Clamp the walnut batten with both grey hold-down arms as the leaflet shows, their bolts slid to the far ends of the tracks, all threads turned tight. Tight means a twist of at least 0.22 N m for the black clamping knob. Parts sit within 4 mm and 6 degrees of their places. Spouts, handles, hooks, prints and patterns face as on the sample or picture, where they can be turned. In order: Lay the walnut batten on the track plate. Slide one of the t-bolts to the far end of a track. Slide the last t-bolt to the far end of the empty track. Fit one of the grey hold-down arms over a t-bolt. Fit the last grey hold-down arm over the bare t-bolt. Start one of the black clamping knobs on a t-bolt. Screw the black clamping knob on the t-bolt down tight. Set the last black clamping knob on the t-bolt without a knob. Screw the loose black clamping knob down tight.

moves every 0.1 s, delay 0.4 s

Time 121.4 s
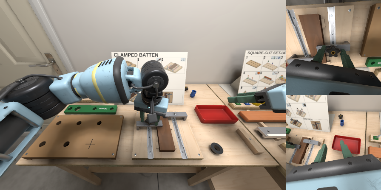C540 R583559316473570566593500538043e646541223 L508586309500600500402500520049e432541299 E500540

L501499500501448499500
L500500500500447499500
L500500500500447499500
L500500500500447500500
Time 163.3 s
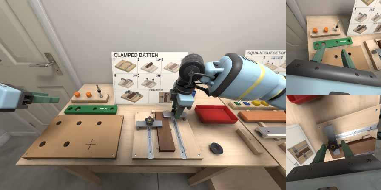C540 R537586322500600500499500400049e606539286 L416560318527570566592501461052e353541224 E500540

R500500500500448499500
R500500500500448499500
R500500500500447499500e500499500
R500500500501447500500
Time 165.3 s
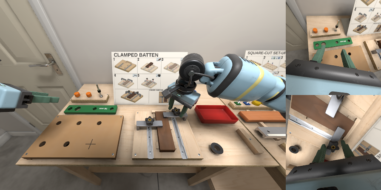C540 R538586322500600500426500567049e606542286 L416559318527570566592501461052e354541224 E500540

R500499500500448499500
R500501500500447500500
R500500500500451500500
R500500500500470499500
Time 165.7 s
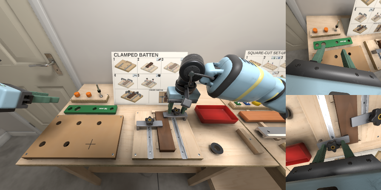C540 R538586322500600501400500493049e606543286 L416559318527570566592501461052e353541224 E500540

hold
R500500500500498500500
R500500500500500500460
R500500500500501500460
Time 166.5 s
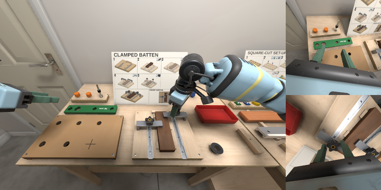C540 R538586322500600500434500425040e605543287 L416559318527570566592501461052e353541224 E500540

R500500500500542501500e500496500
R500500500500551501500
R500500500500553501500
R500500500499553501500
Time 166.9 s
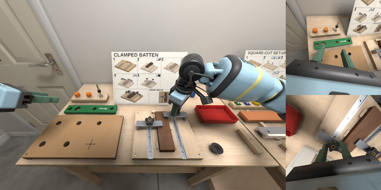C540 R538586322500600500429500430039e605543287 L416559318527570566592501461052e353541224 E500540

R499500500499553501500
R499500499500553500500e500497500
R499500499500552501500
R499500499499552502500
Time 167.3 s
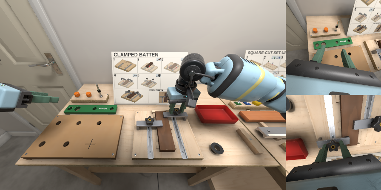C540 R538586322500600501400500499039e606542286 L416559318527570566592501461052e353541224 E500540

R499500500499553502500
R499500500500553501500
R499500500500553501500e500498500
R499500500500553501500
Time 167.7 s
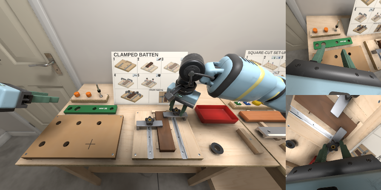C540 R538586322500600501430500571039e606542286 L416559318527570566592501461052e353541224 E500540

R499500500500553502500
R499500500500553502500e501497499
R499500500500552501500
R498500500500552501500
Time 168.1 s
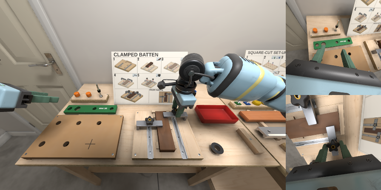C540 R538586322501600500503500600039e606541286 L416559318527570566592501461052e353541224 E500540

R498500500500553502500
R498500500500553502500
R498500500500553502500e500497500
R498500501500553502500
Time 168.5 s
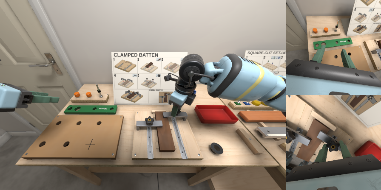C540 R538586322501600500574499567039e606541286 L416559318527570566592501461052e353541224 E500540

R498500501500553502500
R498500501500553502500
R499500501500553502500
R499500501501552502500
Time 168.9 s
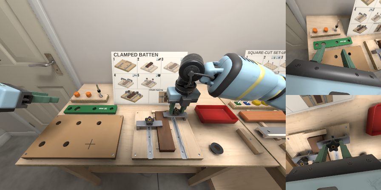C540 R538586322501600500600499493039e606540286 L416559318527570566592501461052e353541224 E500540

R499500501501552501500e501496499
R498500501500553501500
R498500501500550502500
R499500500500531501500
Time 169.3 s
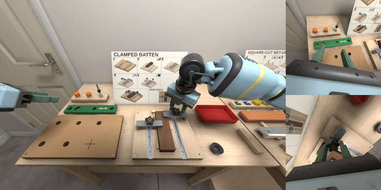C540 R538586322500600500564500423039e606540286 L416559318527570566592501461052e353541224 E500540

hold
hold
R499500500500500501500
R499500500500500501510
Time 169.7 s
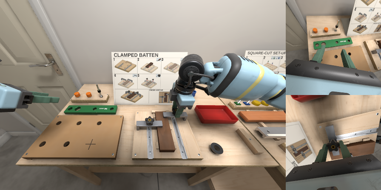C540 R538586322500600500496500400039e606539286 L416560318527570566592501461052e353541224 E500540

hold
hold
hold
R501500500500496500500
R501500500500478500500
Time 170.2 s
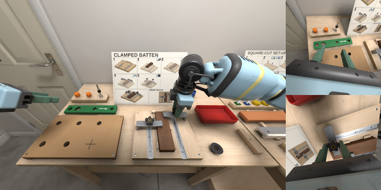C540 R538586322500600500492500400043e606539286 L416560318527570566592501461052e353541224 E500540

R501500500500458500500
R501500500501449499500
R500500500501448499500e500499500
R500500500500447499500
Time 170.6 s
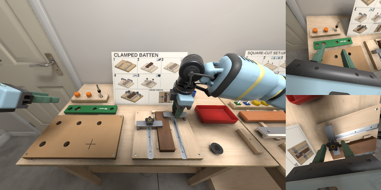C540 R538586322500600500495500400049e606540286 L416560318527570566592501461052e353541224 E500540

R500500500500447500500
R500500500500447500500
R500500500501447499500
R500500500501448499500e500499500
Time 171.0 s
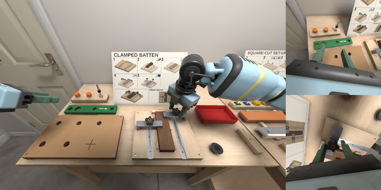C540 R538586322500600501561500421049e606540286 L416560318527570566592501461052e353541224 E500540

R500500500500448499500
R500500500500447500500
R500501500500447500500
R500500500501447499500
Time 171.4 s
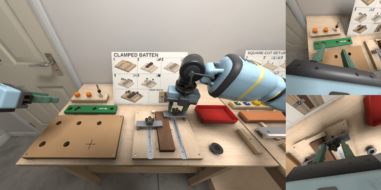C540 R538586322500600500599500489049e606541286 L416560318527570566592501461052e353541224 E500540

R500500500501447499500e500498500
R500500500500448500500
R500499500500448500500
R500500500500447499500
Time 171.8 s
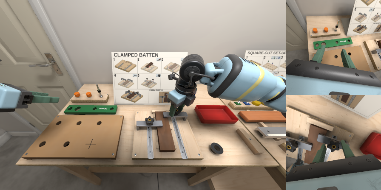C540 R538586322500600500577500564049e606542286 L416560318527570566592501461052e353541224 E500540

R500500500500447499500
R500500500500447500500
R500500500500447500500e500500500
R500501500501448499500
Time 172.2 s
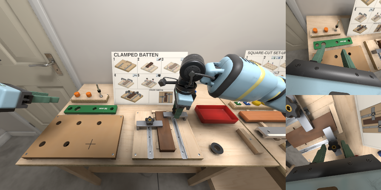C540 R538586322500600501507500600049e606542286 L416559318527570566592501461052e353541224 E500540

R500500500501448499500
R500500500500447499500
R500500500500447499500e500498500
R500500500500447500500
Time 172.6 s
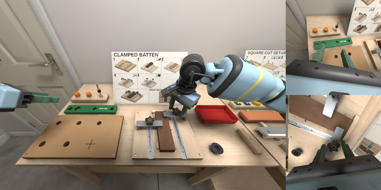C540 R538586322500600500433500574049e606542286 L416559318527570566592501461052e353541224 E500540

R500500500500447500500
R500500500500448499500
R500500500501451499500
R500500500500469500500
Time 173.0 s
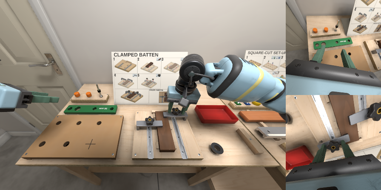C540 R538586322500600501400500503049e606542286 L416559318527570566592501461052e353541224 E500540

hold
hold
R500500500500500500460
R500500500500500500460
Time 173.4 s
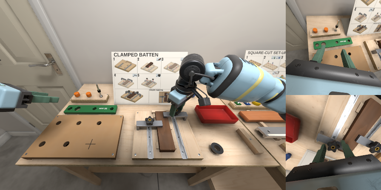C540 R538586322500600501427500432049e606543286 L416559318527570566592501461052e353541224 E500540

R500500500500500500460
hold
R500500500500504500500
R500500500500523500500e500496500
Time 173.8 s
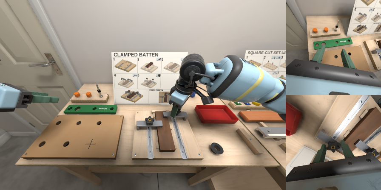C540 R538586322499600500434500425041e606543286 L416559318527570566592501461052e353541224 E500540

R500500500500543500500
R500500500500551500500
R500500500500552500500
R500500500500553501500
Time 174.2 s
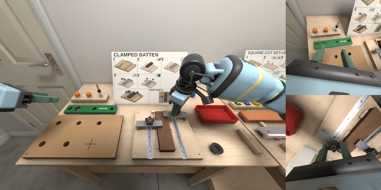C540 R538586322499600500432500427039e606543286 L416559318527570566592501461052e353541224 E500540

R500500500500553501500
R500500500499553501500e500498500
R500500500499553501500
R500500499500553501500
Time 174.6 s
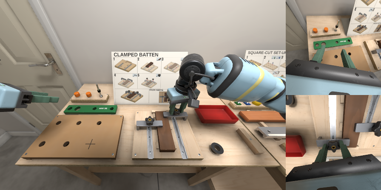C540 R538586322500600501401500489039e606542286 L416559318527570566592501461052e353541224 E500540

R499500499500553501500e501497499
R499500499499552501500
R499500500499552501500
R499500500500553501500
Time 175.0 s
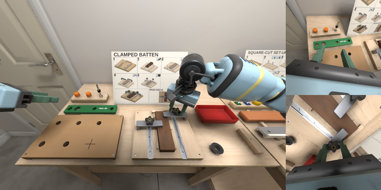C540 R538586322500600500423500564039e606542286 L416559318527570566592501461052e353541224 E500540

R499500500500553501500
R499500500500553502500e502497499
R499500500500553502500
R499500500500553501500
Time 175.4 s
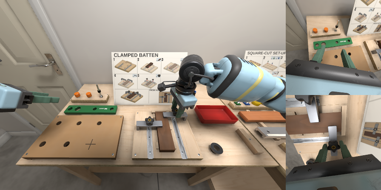C540 R538587322500600500493500600039e606542286 L416560318527570566592501461052e353541224 E500540

R499500500500553501500
R499500500500553501500
R499500500500552502500
R499500500500552502500e501496499
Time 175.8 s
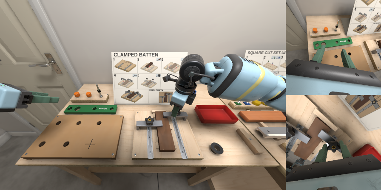C540 R538586322500600501567500574039e606541286 L416559318527570566592501461052e353541224 E500540

R499500500500553501500
R499500500500553501500
R499500501500553502500
R499500501500553502500
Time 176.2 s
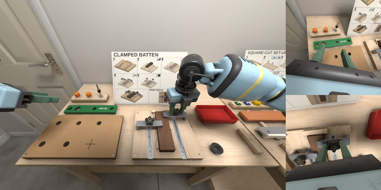C540 R538586322501600500600499503039e606541286 L416559318527570566592501461052e353541224 E500540

R499500501500553501500
R498500501501553501500e500497500
R499500501501549501500
R499500501500530501500
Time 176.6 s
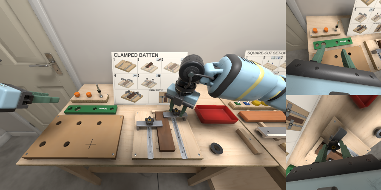C540 R538587322501600500571500430039e606540286 L416560318527570566592501461052e353541224 E500540

R499500501500511501500
hold
hold
R499500500501499501510
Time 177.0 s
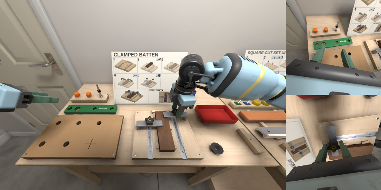C540 R538586322501600500501500400039e606539286 L416559318527570566592500461052e353541224 E500540

hold
hold
R501500501500500500500
R501500500500496500500
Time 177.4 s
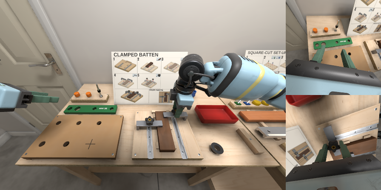C540 R538586322501600500491500400039e606539286 L416559318527570566592501461052e353541224 E500540

R500500500500478500500
R500500500500458500500
R500500500500449499500e500499500
R501500500501447499500
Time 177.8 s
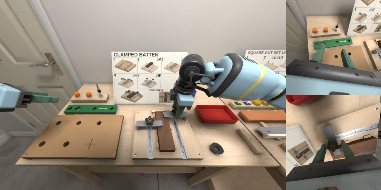C540 R538586322500600500492500400049e606539286 L416559318527570566592501461052e353541224 E500540

R500500500501447500500
R500501500500447500500
R500500500500447499500
R500500500501447499500
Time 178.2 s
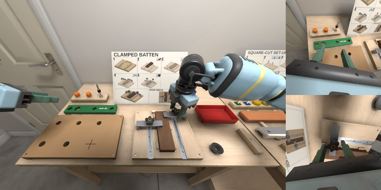C540 R538586322500600500544500410049e606540286 L416559318527570566592501461052e353541224 E500540

R500500500501447499500e500499500
R500500500500447499500
R500500500500447500500
R500500500500447500500
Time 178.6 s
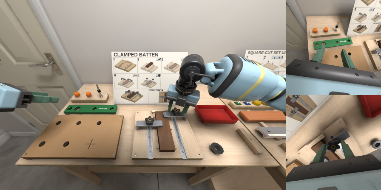C540 R538586322500600500595500470049e606541286 L416559318527570566592501461052e353541224 E500540

R501500501501447499500e500500500
R500500500501447499500
R500500500500447499500
R500500500500447500500
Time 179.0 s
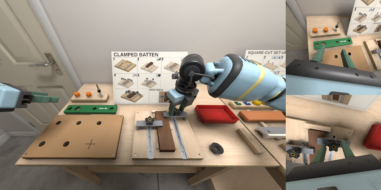C540 R538586322500600500588500548049e606541286 L416559318527570566592501461052e353541224 E500540

R500500500500447500500e501499499
R500500500500447499500
R500500500500448499500
R500501500500448500500
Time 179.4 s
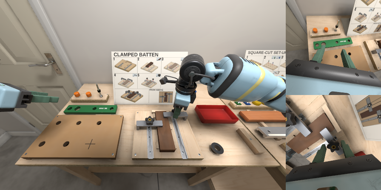C540 R538586322500600501526499597049e606542286 L416559318527570566592501461052e353541224 E500540

R500500500500447500500
R500500500501447499500
R499500500501447499500e500498500
R500500500500447499500
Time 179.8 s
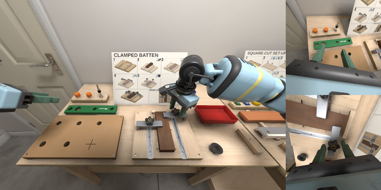C540 R538587322500600500448500586049e606543286 L416560318527570566592501461052e353541224 E500540

R500500500500447499500
R500500500500447500500
R500500500500447500500
R500500500500451499500
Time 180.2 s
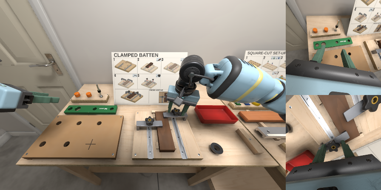C540 R538587322500600501402500522049e606543286 L416560318527570566592501461052e353541224 E500540

R500500500500470499500
R500500500500489500500
hold
R500500500500500500460
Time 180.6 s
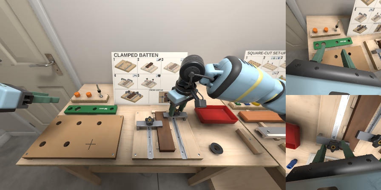C540 R538587322499600500417500444049e606544286 L416560318527570566592501461052e353541224 E500540

R500500500500501500460
R500500500500501500460
R500500500500500500490
R500500500500504500490
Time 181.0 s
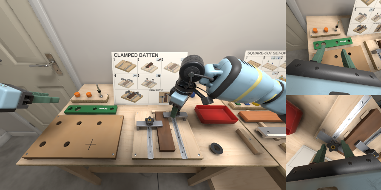C540 R538587322500600500436500424049e606544286 L416560318527570566592501461052e353541224 E500540

R500500500500522500490e502496499
R500500500500542500500
R500500500500551500500
R500500500500553501500
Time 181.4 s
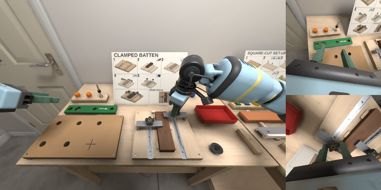C540 R538587322500600500435500424039e606544286 L416560318527570566592501461052e353541224 E500540

R500500500500553501500
R500500500500553501500e500497500
R500500500499553501500
R500500500499553501500
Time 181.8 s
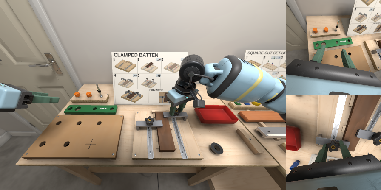C540 R538587322500600500405500467039e606543286 L416560318527570566592501461052e353541224 E500540

R500500500500553501500
R499500500500553501500
R499500500500553501500e500497500
R499500500500553501500
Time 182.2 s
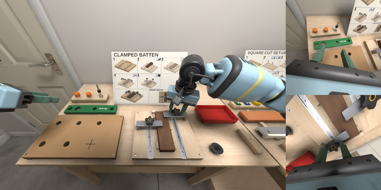C540 R538587322500600500411500546039e606542286 L416559318527570566592501461052e353541224 E500540

R499500500500553501500
R499500500500553501500
R499500500500553502500
R499500500500553502500e503497498
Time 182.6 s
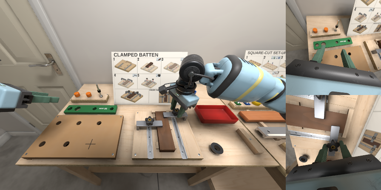C540 R538587322500600500472500596039e606542286 L416559318527570566592501461052e353541224 E500540

R499500500500553501500
R499500500500553501500
R499500500500553501500
R499500500500553501500
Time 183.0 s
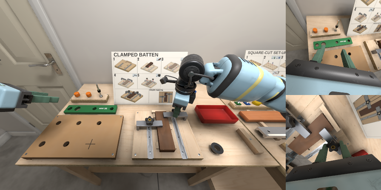C540 R538586322500600500550500587039e606542286 L416559318527570566592501461052e353541224 E500540

R499500501500553501500e500497500
R499500501500553501500
R499500500500553501500
R499500500500553501500
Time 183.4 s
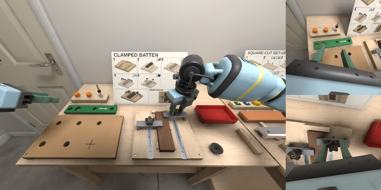C540 R538587322500600500597500524039e606541286 L416560318527570566592501461052e353541224 E500540

R500500500500553501500
R500500500500553501500e501496499
R500500500500553501500
R500500500500549501500
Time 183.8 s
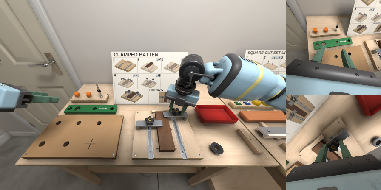C540 R538586322501600500584500446039e606540286 L416559318527570566592501461052e353541224 E500540

R500500500500531500500
R500500500500511500500
hold
hold
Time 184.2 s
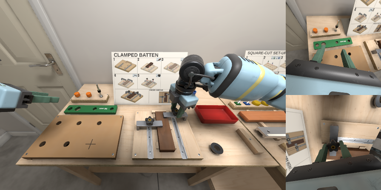C540 R538587322500600500520500402039e606540286 L416559318527570566592501461052e353541224 E500540

R500500500500500500510
hold
hold
hold
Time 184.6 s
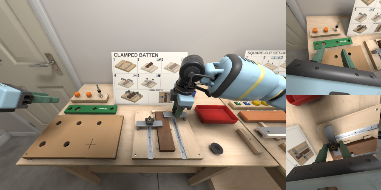C540 R538587322500600500492500400039e606540286 L416560318527570566592501461052e353541224 E500540

R500500500500488500500
R500500501500466500500
R500500501500452499500
R500500500501448499500
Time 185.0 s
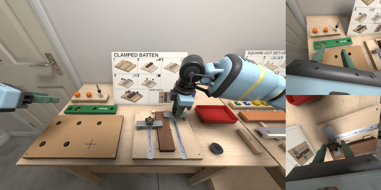C540 R538587322500600500492500400049e606540286 L416560318527570566592501461052e353541224 E500540

R499500500501448500500e500499500
R500500500500448500500
R500499500500447499500
R500500500500447499500
